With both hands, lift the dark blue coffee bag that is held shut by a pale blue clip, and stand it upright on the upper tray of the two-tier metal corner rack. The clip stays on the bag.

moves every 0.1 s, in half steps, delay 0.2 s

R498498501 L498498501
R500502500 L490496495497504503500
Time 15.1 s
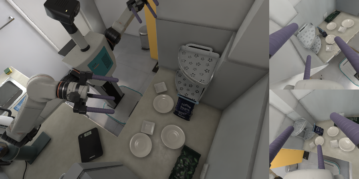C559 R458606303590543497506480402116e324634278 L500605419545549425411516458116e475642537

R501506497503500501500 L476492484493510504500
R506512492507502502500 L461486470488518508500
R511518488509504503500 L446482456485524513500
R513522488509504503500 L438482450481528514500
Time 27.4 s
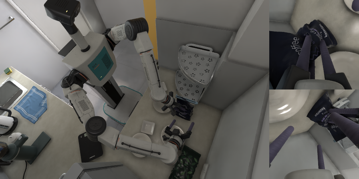C559 R535720298550555567420500560116e413658287 L537726328563576484426553459030e476611408

L493498498498528501500
L493498498499530503500
L495498497501530502500e517500520
L495498497500530500500
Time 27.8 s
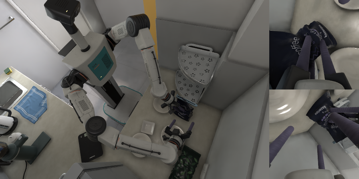C559 R535720298550555567420500560116e413658287 L536726327558576472419553474030e479609412

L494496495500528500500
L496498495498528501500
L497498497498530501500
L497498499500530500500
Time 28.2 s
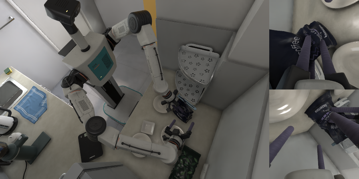C559 R535720298550555567420500560116e413659287 L535726325551576461415553493030e482607417

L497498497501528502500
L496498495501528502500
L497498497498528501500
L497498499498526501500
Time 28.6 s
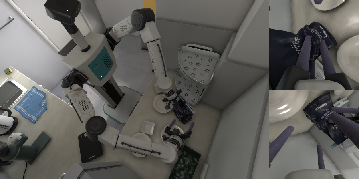C559 R535720298550555567420500560116e413659287 L535726324541577450416553511030e486608422

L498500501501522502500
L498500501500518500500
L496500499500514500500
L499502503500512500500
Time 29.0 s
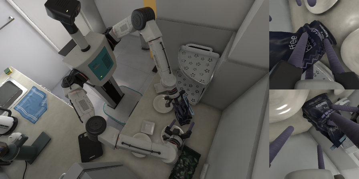C559 R535720298550555567420500560116e412659286 L535726323531577444419552527053e486608423

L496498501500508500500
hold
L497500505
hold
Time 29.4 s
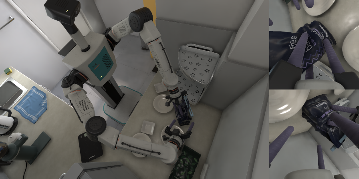C559 R535720298550555567420500560116e413659287 L535726322527577441421552532053e483606420

hold
hold
L495500506
hold
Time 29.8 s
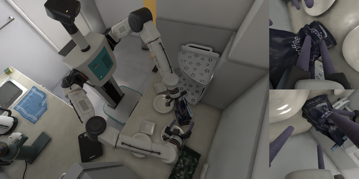C559 R535720298550555567420500560116e413659287 L535726322526577442421552532029e483606419

hold
hold
hold
L495500506
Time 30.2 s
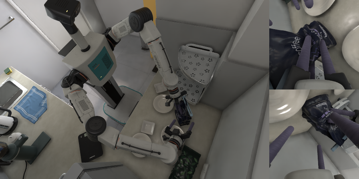C559 R535720298550555567420500560116e412658287 L535726322526577441421552532029e483607420

hold
hold
hold
hold
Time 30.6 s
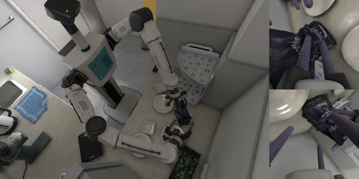C559 R535720298550555567420500560116e413658286 L535726322527577442421552532029e484607420

hold
hold
hold
hold
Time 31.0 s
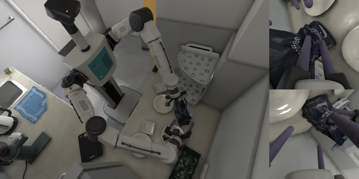C559 R535720298550555567420500560116e413659286 L535726322527577442421552532029e484607420

hold
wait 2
R508504518498496501500
R517512534498492501500
R524518543498490501500
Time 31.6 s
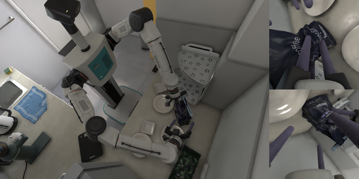C559 R535720298550555567420500560116e412658287 L535726322527577442421552532030e484607420

R524518543498492501500
R521520540500496500500
R515518533500500500471
R503512524
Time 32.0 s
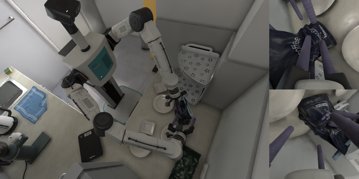C559 R540724306545556570416500554116e421663294 L535726322527577442421552532030e484607420

R497506518500500500460
R493502513500500500460
R492498507499502498490
R491498505497502499490
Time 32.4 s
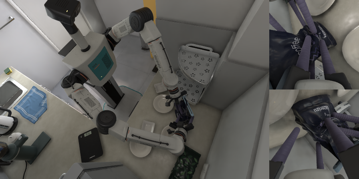C559 R542728311544556570415499553076e423664296 L536726322527577442421552532029e484607420

R492500502498500501490 L493498504500502500490
R495498506500500500490
R497498505500502500490 L495500506
R498500501497502499490
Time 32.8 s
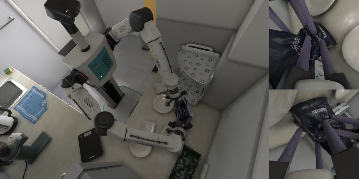C559 R540728312544556570415500553062e421663294 L535726322527577442421552532029e484607420

R499498503497500499490
R497498503500500500490
R498500501500500500490
R499500503500500500490
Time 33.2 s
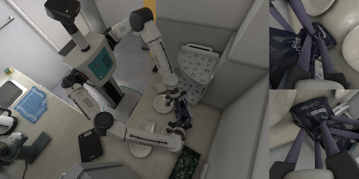C559 R540728312544556570416500554046e421663293 L535726322527577441421552532027e484607420

R499500503497500499490
R498498501497502499490
R498498501500502500490
R500500500500500500490 L494500506
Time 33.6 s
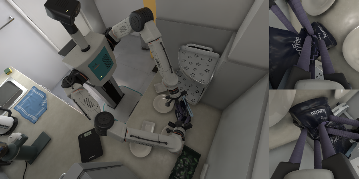C559 R540728312544556570415500553041e421663294 L536726322527577442421552532027e484607420

R500500500497500499490
R500498500497502499490
R500498500498502501490
R498498501
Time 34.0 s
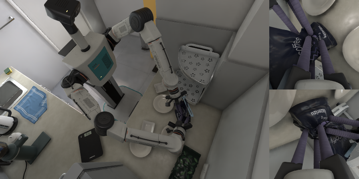C559 R540728313544556571415500553030e421663294 L536726322527577442421552532027e484607420

hold
hold
hold
R500498500499500498492
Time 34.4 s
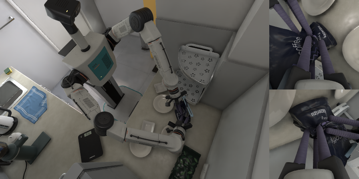C559 R540728312544556570415500553026e421663293 L535726322527577442421552532027e484607420

L495498506500500500490
hold
R498498501
hold
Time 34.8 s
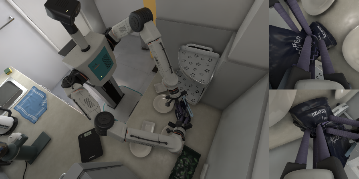C559 R540728312544555571415500553023e421663294 L536726322527577442421552532026e483607420

R498498501498502501506
L495496504
hold
hold
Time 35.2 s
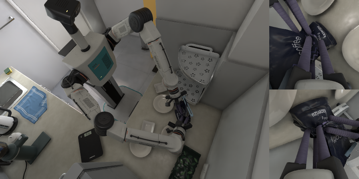C559 R540728312544556570415500553024e421663293 L535727322527577442421552532026e483607419

R501498502500502500500
hold
R499498503
hold
hold
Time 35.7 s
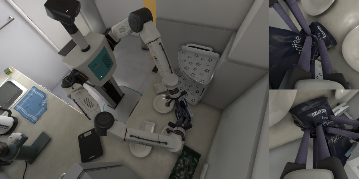C559 R540728312544556570415500553023e421663294 L535727322527577442421552532026e483607419

hold
hold
hold
hold
hold
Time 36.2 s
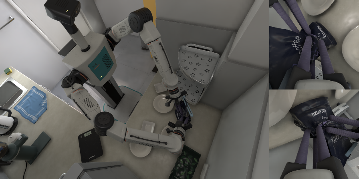C559 R540728312544556570415500553023e421663293 L535727322527577442421552532025e483607419

hold
hold
hold
hold
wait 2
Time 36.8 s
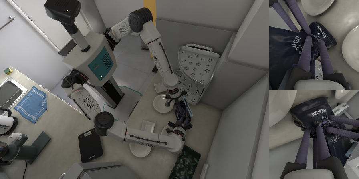C559 R540728312544556570415500553023e421663293 L535727322527577442421552532025e483607419

hold
hold
hold
hold
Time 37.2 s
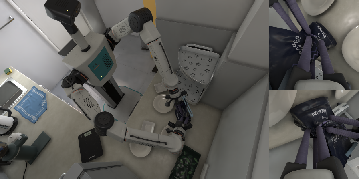C559 R540728312544556570415500553023e421663293 L535726322527577442421552532026e483607419

hold
hold
hold
hold
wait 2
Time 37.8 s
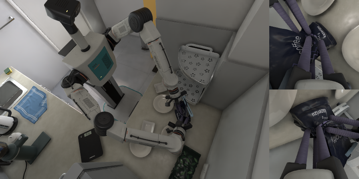C559 R540728312544556570415500553023e421663293 L535726322527577442421552532026e483607419

hold
hold
hold
hold
hold
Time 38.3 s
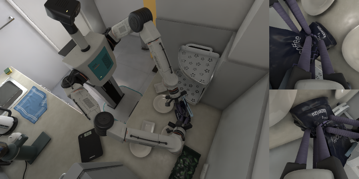C559 R540728312544556570415500553023e421663293 L535727322527577442421552532026e483607419

hold
hold
hold
hold
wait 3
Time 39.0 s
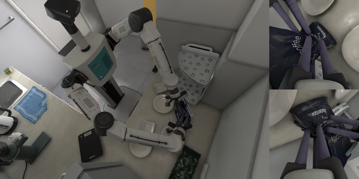C559 R540728312544556570415500553023e421663293 L535727322527577442421552532026e483607419

hold
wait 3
R499494504 L495492504
R499482504e507496508 L495480504e506490500
R499464503e509478508 L497462503e508474499
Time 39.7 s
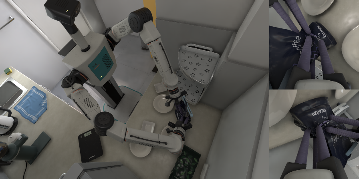C559 R540728312544556570415500553023e421663293 L535726322527577442421552532026e483606419

R499448503e509462508 L497448503e494458489
R497442503e506458506 L495442504e481452481
R497446503e506464506 L497446503e484456484
R499456503e509472510 L497458503e496466489
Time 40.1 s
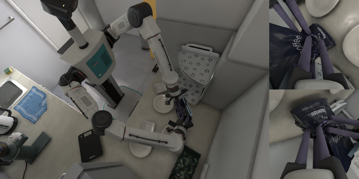C559 R540720312544556570415500553023e421656293 L535718322527577442421552533025e483600420

R499460503e509472510 L497462503e502468493
R499458503e509468508 L499458503e500466494
R499460503e509472510 L497460503e505470496
R497474505e512484511 L495474504e518482503
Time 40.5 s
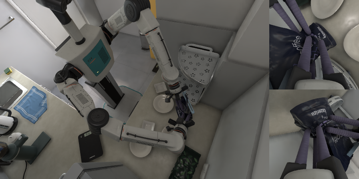C559 R540710312544556570415500553023e420647293 L535709322527577442421552532026e481590419

Le515498502
R499498504 Le503506497
Le498508492
Le498504492
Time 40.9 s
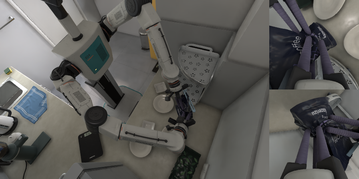C559 R540706312544556570415500553022e420641293 L535705322527577442421552532026e484585420

Le498504492
hold
hold
hold
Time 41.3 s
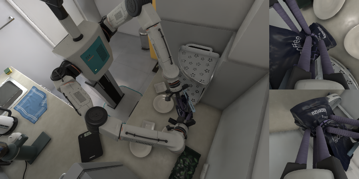C559 R540706312544556570415500553022e420641293 L535705322527577442421552533026e484585420

hold
hold
hold
hold
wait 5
